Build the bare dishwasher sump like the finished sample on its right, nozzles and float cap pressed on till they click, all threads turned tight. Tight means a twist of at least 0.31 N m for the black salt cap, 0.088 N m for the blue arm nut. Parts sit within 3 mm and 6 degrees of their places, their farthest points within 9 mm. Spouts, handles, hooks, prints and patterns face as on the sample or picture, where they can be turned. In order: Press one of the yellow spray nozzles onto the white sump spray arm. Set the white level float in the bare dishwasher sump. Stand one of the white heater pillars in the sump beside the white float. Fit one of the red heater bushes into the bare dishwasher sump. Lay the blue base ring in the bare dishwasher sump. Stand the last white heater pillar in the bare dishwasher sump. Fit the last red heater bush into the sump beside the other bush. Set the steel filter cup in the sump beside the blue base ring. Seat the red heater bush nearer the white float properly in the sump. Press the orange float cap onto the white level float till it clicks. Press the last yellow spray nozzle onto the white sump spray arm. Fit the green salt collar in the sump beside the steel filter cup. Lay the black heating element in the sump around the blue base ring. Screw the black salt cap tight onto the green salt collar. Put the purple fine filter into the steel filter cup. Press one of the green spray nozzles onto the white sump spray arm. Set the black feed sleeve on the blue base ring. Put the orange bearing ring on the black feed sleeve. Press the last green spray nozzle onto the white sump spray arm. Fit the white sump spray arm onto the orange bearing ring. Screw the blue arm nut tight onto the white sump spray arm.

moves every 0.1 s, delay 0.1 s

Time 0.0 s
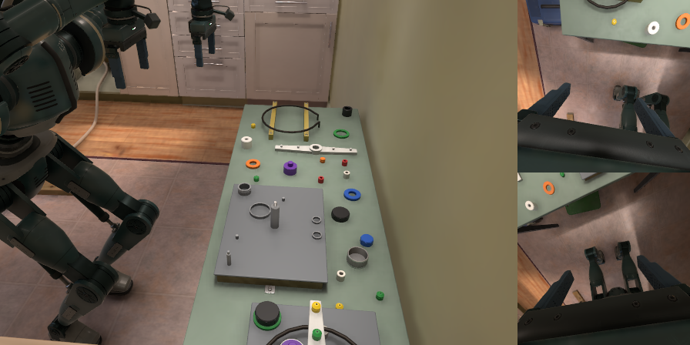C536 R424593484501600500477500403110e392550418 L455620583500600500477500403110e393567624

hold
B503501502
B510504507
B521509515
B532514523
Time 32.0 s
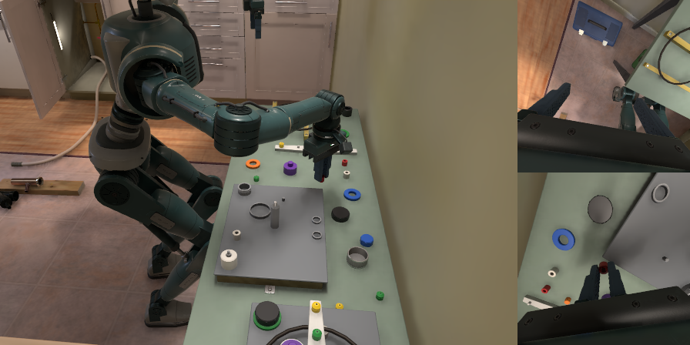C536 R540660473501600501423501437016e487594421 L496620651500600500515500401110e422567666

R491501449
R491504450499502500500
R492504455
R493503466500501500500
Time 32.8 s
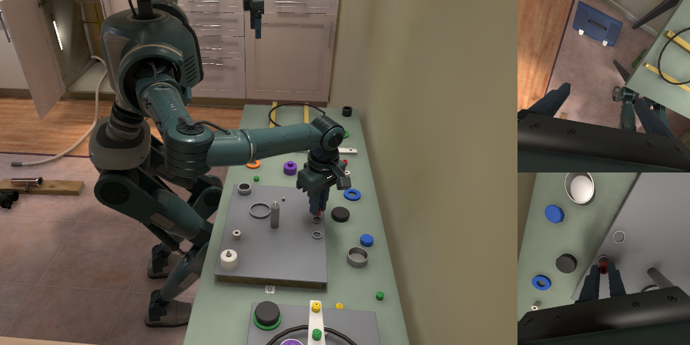C536 R534661441501600500421501439016e467596409 L496620651500600500515500401110e422567666

hold
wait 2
R500500501
hold
hold
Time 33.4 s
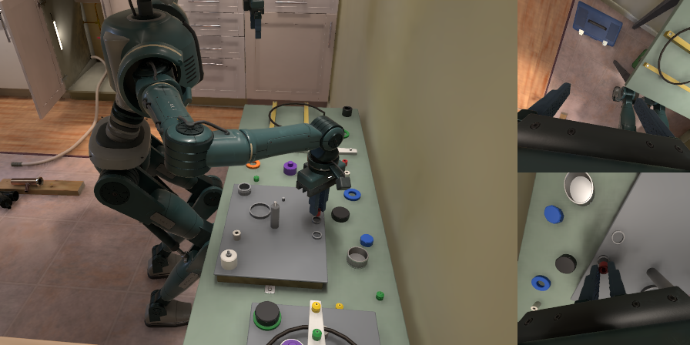C536 R534661441501600500421501439016e467596409 L496620651500600500515500401110e422567666

hold
R500505500
R500510500
R500512500
R500510500
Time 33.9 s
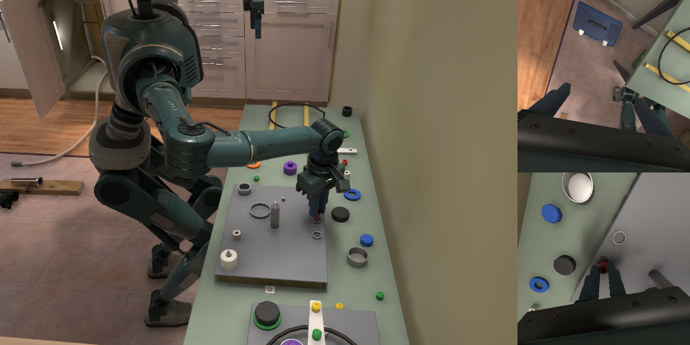C536 R534663441501600500421501439016e468596410 L496620651500600500515500401110e422567666

R500508500
R501507500
hold
hold
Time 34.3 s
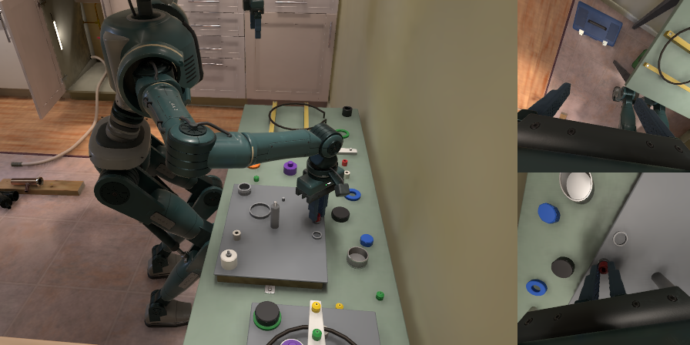C536 R535666441501600500420501439016e468596410 L495619651500600500515500401110e422567666

hold
R499507500
R499510500
R499512500
R499513500
R499512500
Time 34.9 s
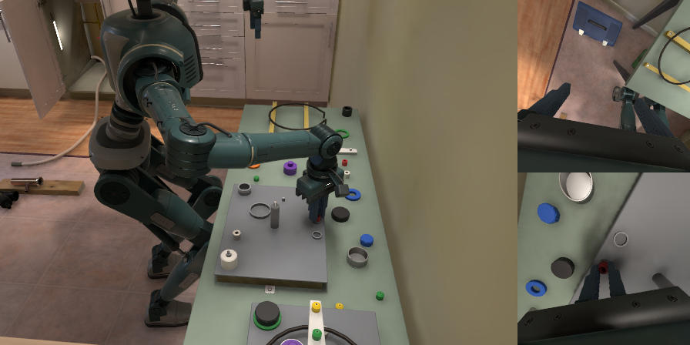C536 R535666441502600500420501439016e468597410 L495620651500600500515500401110e422567666

hold
hold
R499506500
R499501500500500501510
R500500500
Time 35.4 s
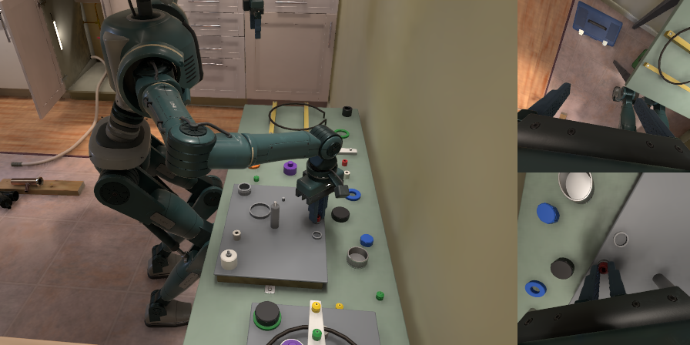C536 R535667441501600500420501439017e468597410 L495620651500600500515500401110e422567666

hold
hold
hold
hold
R500493501
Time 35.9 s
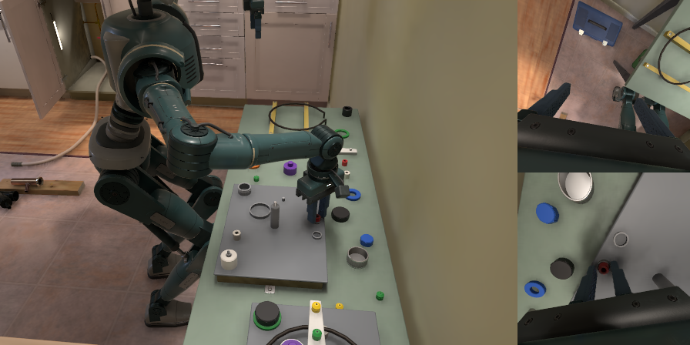C536 R535666441501600500420501439026e468597410 L496619651500600500515500401110e422567666

R503487504500501500500
R512483515
R523486527500502500536e527492514
R531493538e540491523
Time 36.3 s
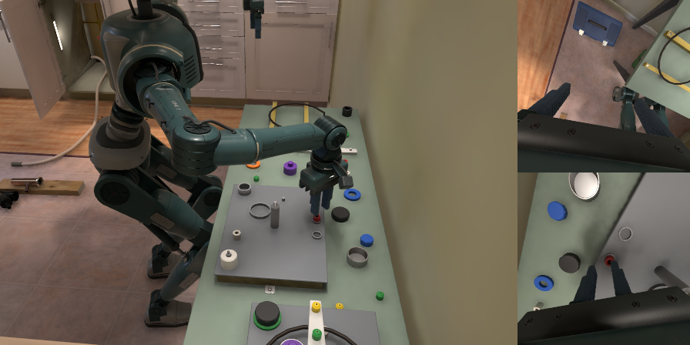C536 R538661445501600500420501440026e470596411 L495619651500600500515500401110e422567666

R535502542500502500500
R536510544500502500500
R535516543501502499500
R532523541501502499500
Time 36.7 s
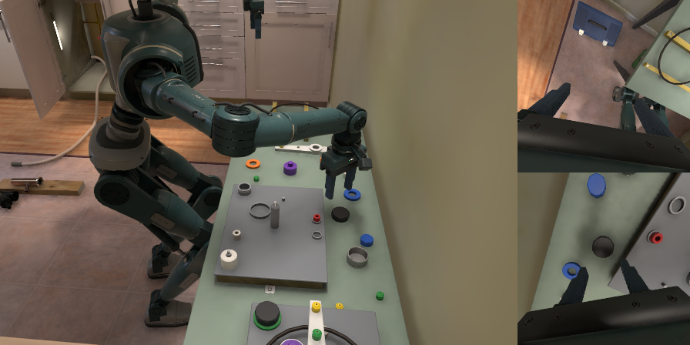C536 R552663463500600500418500443061e488594422 L496619651500600500515500401110e422567666

R529525537
R523521528500502500500
R515514518
R507507508500501499500
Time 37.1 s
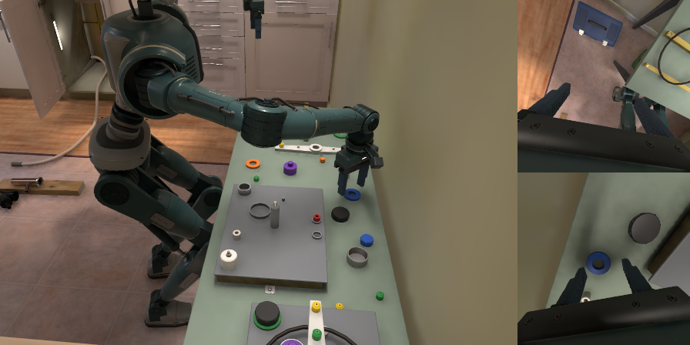C536 R563671476500600500416500445062e501598437 L496620651500600500515500401110e422567666

hold
hold
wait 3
R500500499
hold
